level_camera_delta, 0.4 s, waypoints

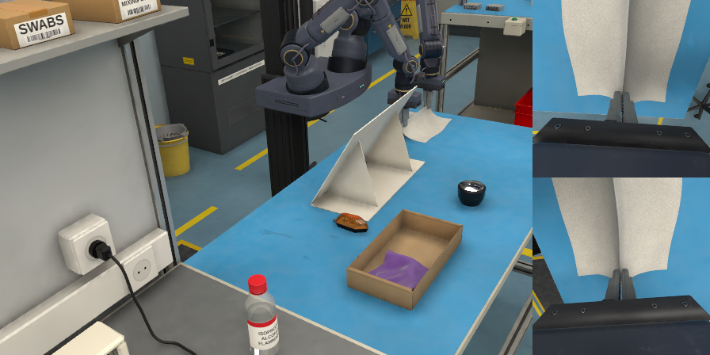R 438 828 1909, 0 100 0, 78 0 -62, 2. L 565 828 2066, 0 100 0, -78 0 63, 2. Base. Camera 880, -4 47 88, 100 8 0

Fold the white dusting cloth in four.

R500460500499499499498 L500460500499499499498 B500500500
